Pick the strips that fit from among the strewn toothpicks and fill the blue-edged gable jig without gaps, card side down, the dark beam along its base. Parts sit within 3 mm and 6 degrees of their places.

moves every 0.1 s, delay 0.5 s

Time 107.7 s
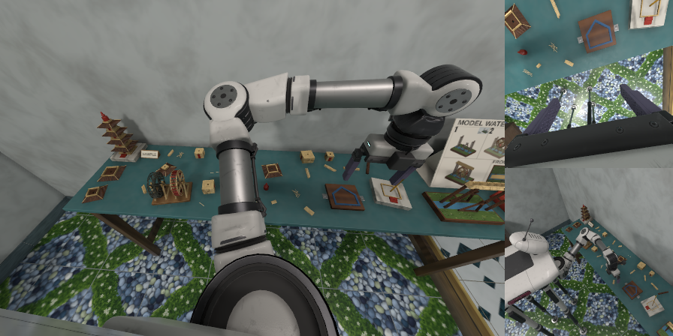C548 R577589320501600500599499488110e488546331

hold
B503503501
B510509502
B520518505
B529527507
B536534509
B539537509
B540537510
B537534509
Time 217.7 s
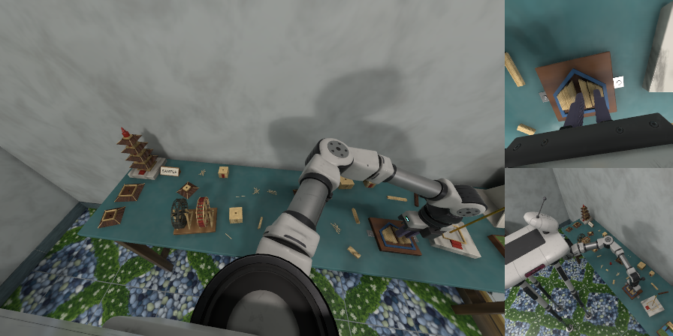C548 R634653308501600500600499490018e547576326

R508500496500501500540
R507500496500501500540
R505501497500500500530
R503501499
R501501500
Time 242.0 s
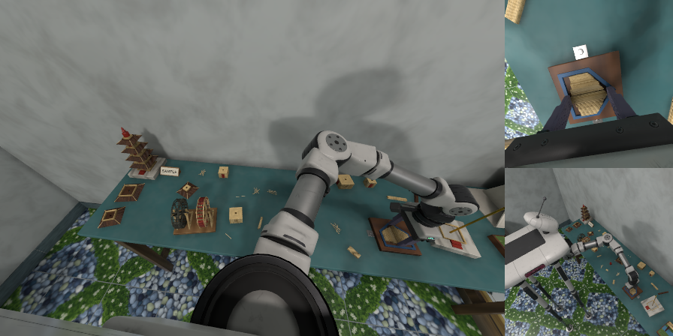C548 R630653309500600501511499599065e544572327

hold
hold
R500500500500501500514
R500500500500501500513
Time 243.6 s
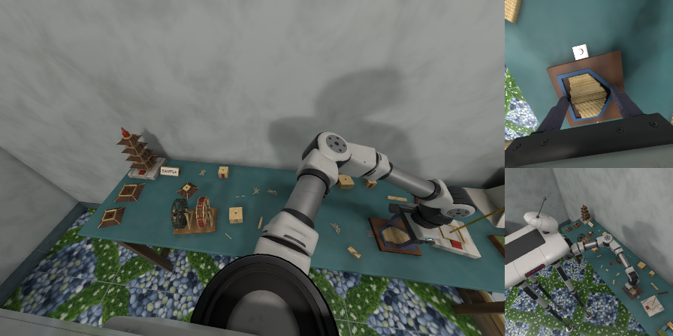C548 R629655309500600501512499599078e544572327

R493497563500516501500
R493500563500516501500
R493501560500515500500
R493501555500514500500
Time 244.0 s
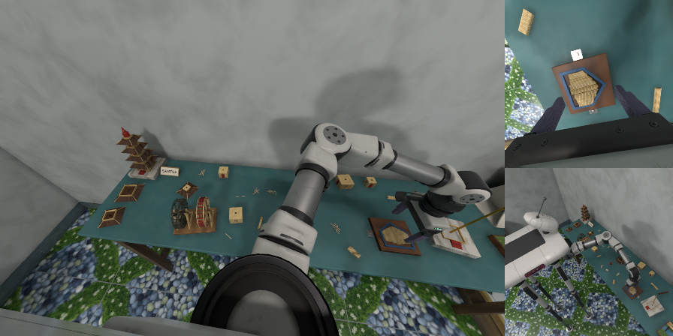C548 R629639316500600501518499598097e540565328

R495500542500511500500
R497500528501507500500
R499500514501504500500
hold
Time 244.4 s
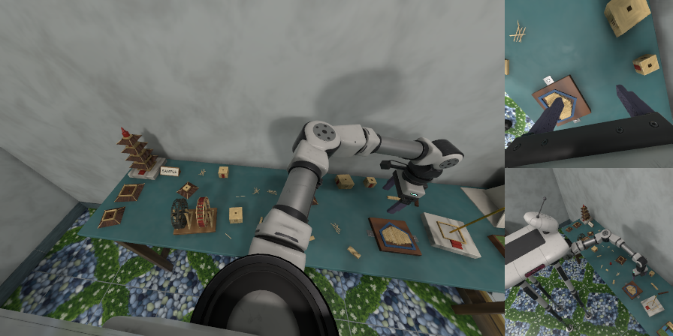C548 R626637341500600501539500592097e537568330

R500500501
hold
hold
B500497500
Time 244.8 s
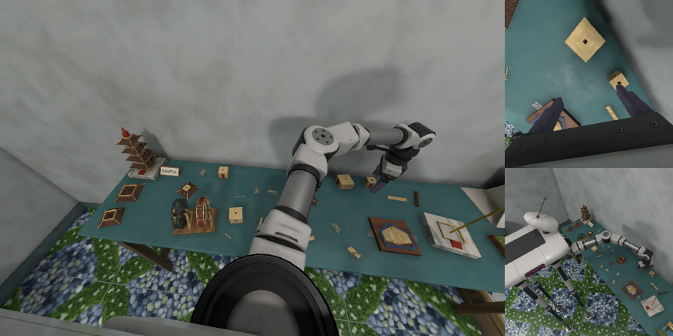C548 R624638358500600501552499586097e538571330

B499491500
B499484500
B499477500
B499472499
B498467499
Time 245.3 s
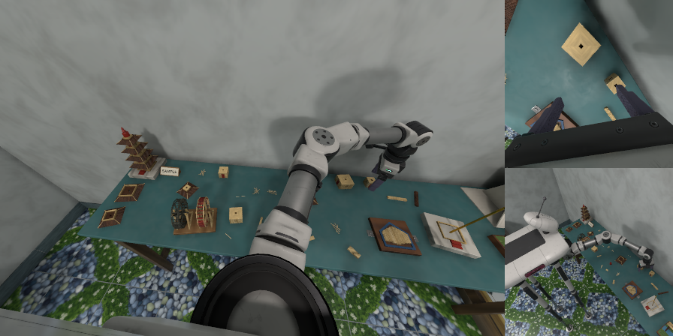C548 R624638358500600501552499585097e538571330

B497464500
B497461500
B498459500
B498458499
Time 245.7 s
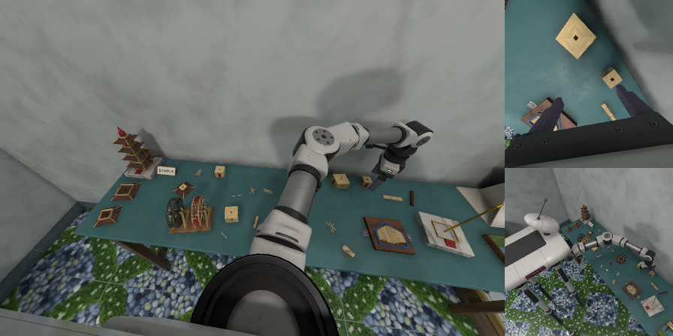C548 R624637358500600501552499585097e540571329

B498458499
B497460499
B498463500
R500500500 B498466500
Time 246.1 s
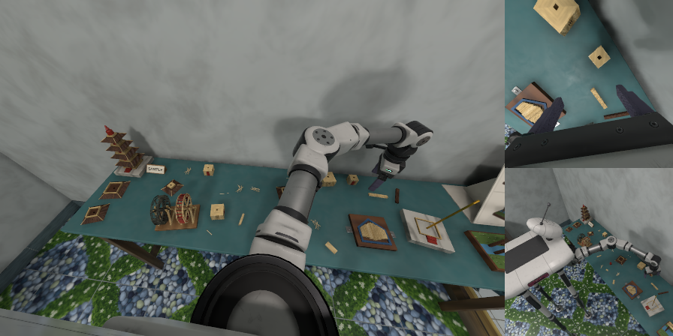C548 R624637358500600501552499585097e540571329

B498471500
B498476500
B499482500
B500488500
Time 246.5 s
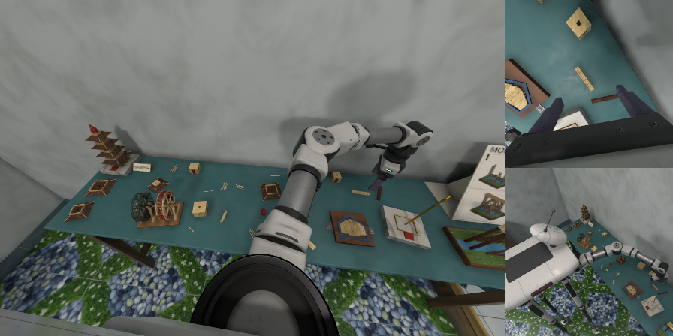C548 R623638358500600501552499585097e540571329

hold
hold
hold
R499511503 B500499500
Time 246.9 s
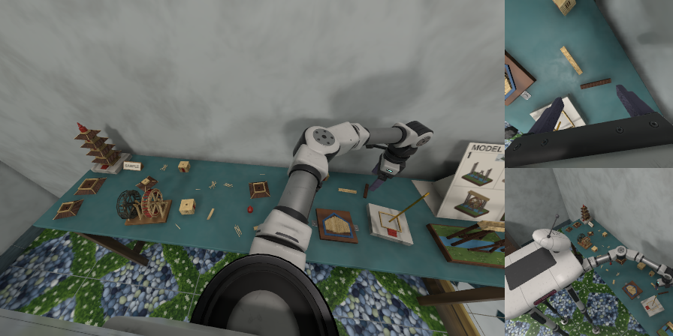C548 R624638358500600501552499585097e539571330

R498522506
R497525507
R497520506
R498512503
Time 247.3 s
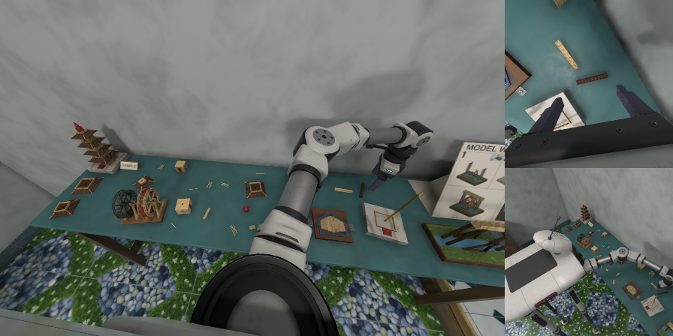C548 R624638358500600501552499585097e538571330

R500506501
hold
hold
hold
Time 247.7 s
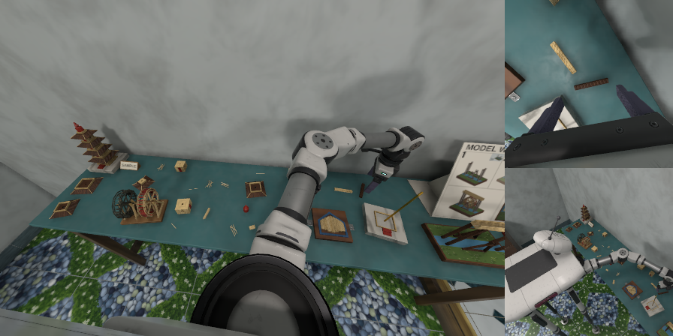C548 R623646360500600501552499585097e538575330

hold
hold
R500506500500499500500
R500512501
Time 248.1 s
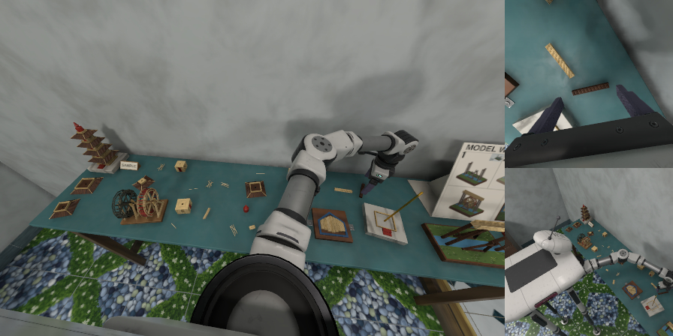C548 R622648361500600501552499585097e538576330

R500518501500499500500
R500520501500499500500
R500518501
R501513500
R500508500
R500503500
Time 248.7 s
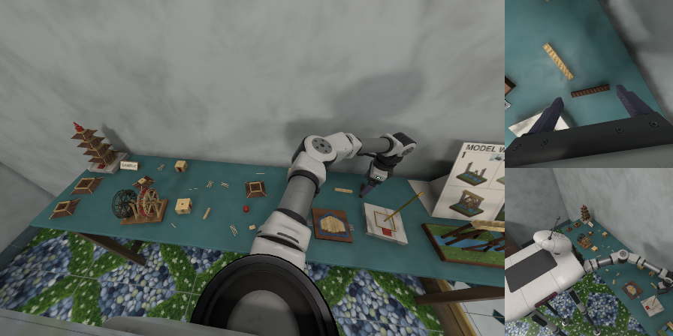C548 R622652361500600501551499586097e539579330

hold
hold
R500500500500500500485
hold
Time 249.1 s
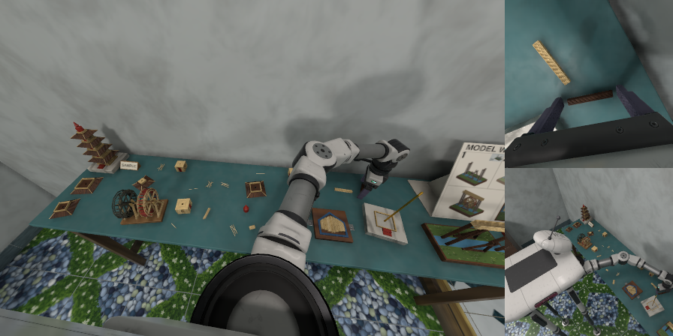C548 R623658361500600501551499586097e540582329

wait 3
R500500500500500500496
hold
hold
R500488500
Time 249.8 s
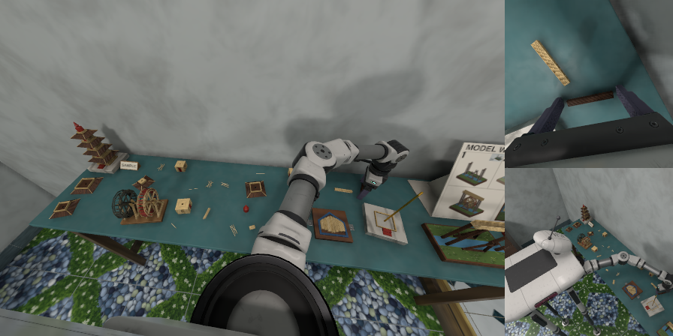C548 R622658361500600501551499586084e540582329

R498475498500497500500
R490464490500489500500
R482462480500480500500
R473471471500470500500
R467485464500463500500
R464496460499459501500
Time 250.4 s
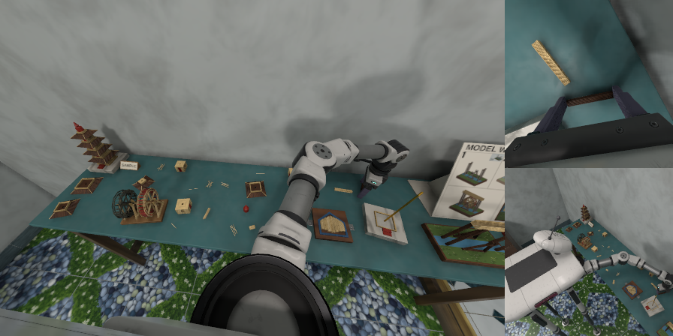C548 R622655361500600501550499586084e539579330

R464500459499458501500
R464501460499458500500
R464500460500459500500
R463500460500459501500
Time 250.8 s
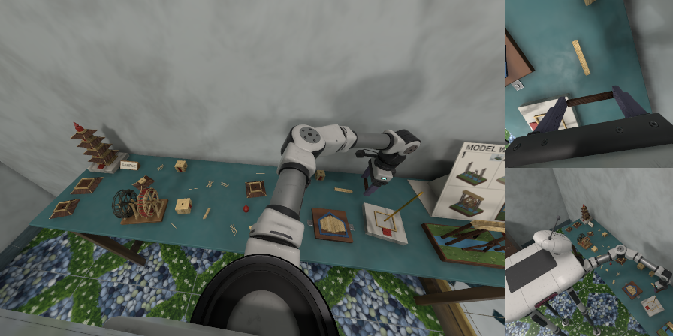C548 R614642352500600502519498598084e524568334

R464500459499458501500
R464501459499458500500
R464502460500459500500
R467507463500462500500
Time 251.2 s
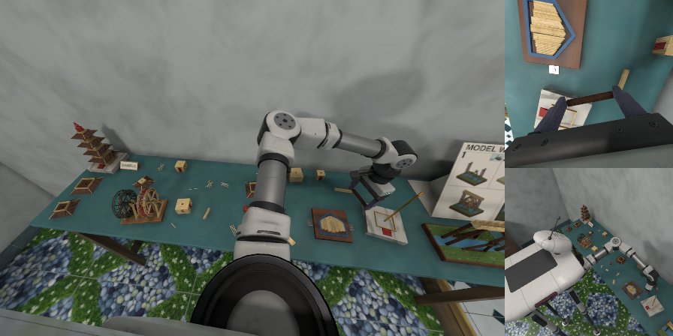C548 R599641335500600501459499591084e510561336

R472513468499467500500
R481518479499478500500
R490518490500489501500
R497512496500496501500
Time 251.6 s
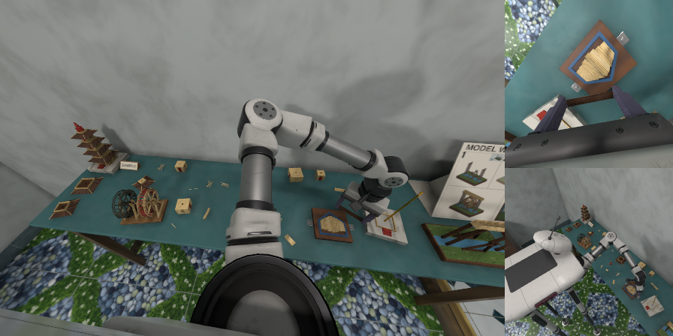C548 R584642318499600500415499552084e499553334

R500505498500499500500
hold
hold
hold
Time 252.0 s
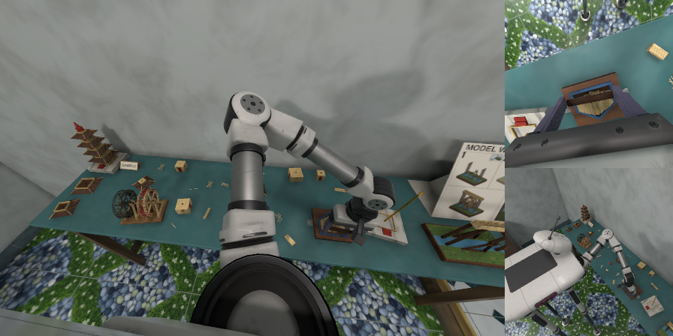C548 R574647307500600500401500514084e496553334

hold
hold
R501501501
R502503502500499500500
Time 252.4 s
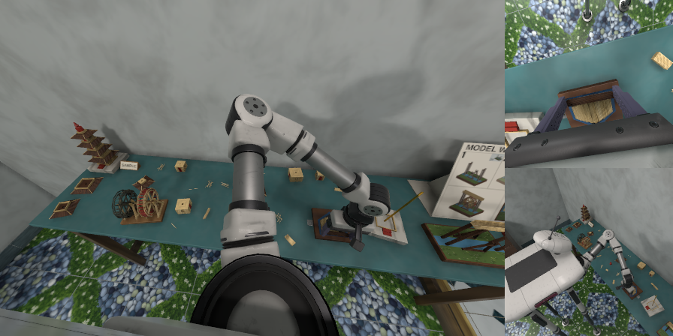C548 R573650306499600500401499512084e497553334

R502505502
R502505502
R501505502
R501505501
R500505500
R500505500
R500504501
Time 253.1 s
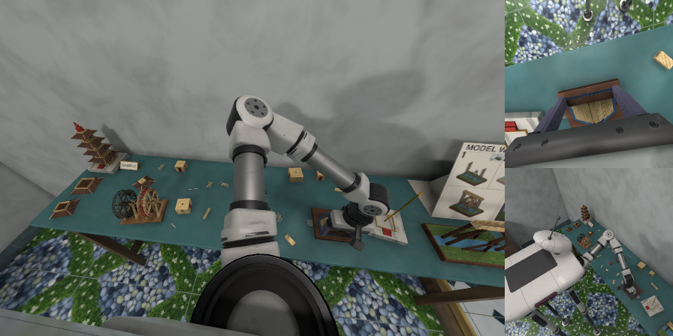C548 R574651307499600499401499511084e497555335

R500502502
R500501504
R501500505
R501500505
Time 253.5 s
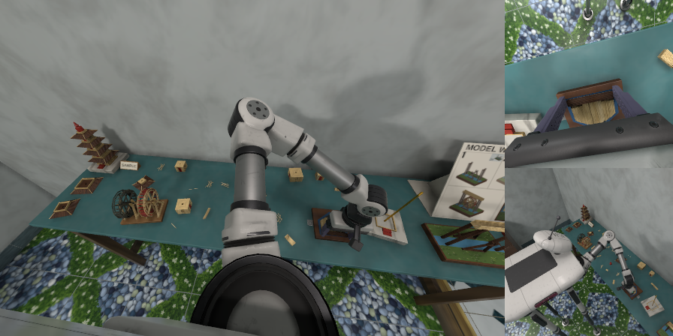C548 R574653307499600500401499511084e498556335

R501500504
R500501503
R500501502
R500501501
